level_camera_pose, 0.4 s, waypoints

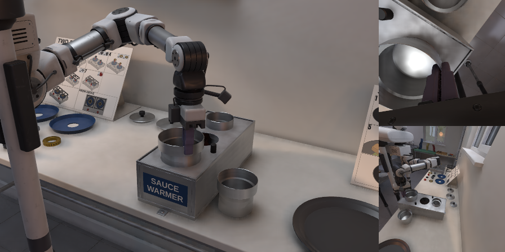R 6 414 798, 0 100 -2, 28 -2 -96, 2. Base. Camera 1445, 1 41 91, 100 -2 0
R501603449500600498528498404002 B500500500

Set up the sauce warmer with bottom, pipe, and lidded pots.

R502611449500600501528501404000
